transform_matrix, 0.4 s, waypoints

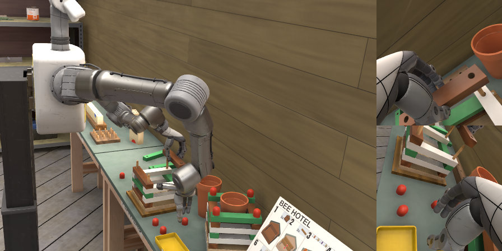R 444 -295 113, 0 0 -100, 42 91 0, 41, tips 14 22 134, 25 79 135, 7 79 135, -11 80 132. L 517 6 204, 0 0 -100, -100 -9 0, 27, tips 15 -28 134, 25 -71 136, 6 -71 135, -11 -71 131. Camera -37 -1546 926, 34 88 -33, 94 -34 7
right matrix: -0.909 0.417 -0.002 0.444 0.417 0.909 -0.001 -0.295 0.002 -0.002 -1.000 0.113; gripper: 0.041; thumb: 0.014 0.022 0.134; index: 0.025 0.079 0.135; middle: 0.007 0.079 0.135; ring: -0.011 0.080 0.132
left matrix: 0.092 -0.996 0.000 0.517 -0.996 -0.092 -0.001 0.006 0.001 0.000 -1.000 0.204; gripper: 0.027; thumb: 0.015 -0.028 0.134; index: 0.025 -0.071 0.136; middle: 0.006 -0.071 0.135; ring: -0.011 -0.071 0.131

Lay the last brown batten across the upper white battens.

right matrix: -0.909 0.417 -0.003 0.444 0.417 0.909 -0.003 -0.295 0.001 -0.004 -1.000 0.113; middle: 0.007 0.080 0.135
left matrix: 0.075 -0.997 0.000 0.519 -0.997 -0.075 -0.008 0.009 0.008 0.001 -1.000 0.189; gripper: 0.012; thumb: 0.015 -0.049 0.128; index: 0.024 -0.059 0.132; middle: 0.006 -0.066 0.134; ring: -0.011 -0.067 0.130
